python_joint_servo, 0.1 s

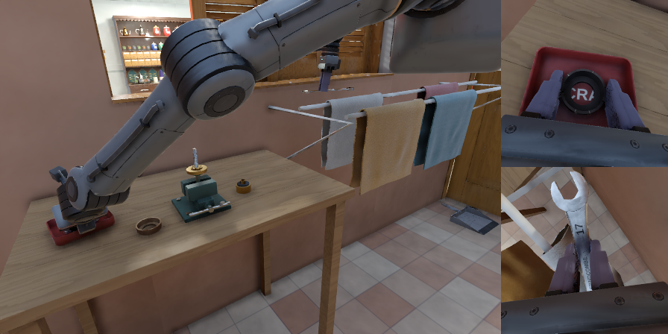R joints 2 119 -11 133 -55 13 -74, 339 -410 257, 12 7 -99, 50 -87 0, 18. L joints 64 42 -113 41 10 18 -85, 724 434 24, 77 -30 -57, -36 -93 0, 56. Torso joints 448. Base. Camera 65 742 370, 45 -82 -36, -88 -46 -4
right.servo_j([0.032, 2.084, -0.191, 2.326, -0.967, 0.231, -1.297])
right.gripper.move(0.018)
left.servo_j([1.114, 0.726, -1.966, 0.708, 0.174, 0.321, -1.478])
left.gripper.move(0.056)
torso.move(0.448)
base.move(0.000, 0.000, 0.000)

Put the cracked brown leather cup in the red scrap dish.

right.servo_j([0.032, 2.085, -0.191, 2.327, -0.968, 0.232, -1.297])
right.gripper.move(0.008)
left.servo_j([1.114, 0.727, -1.966, 0.710, 0.173, 0.319, -1.478])
left.gripper.move(0.067)
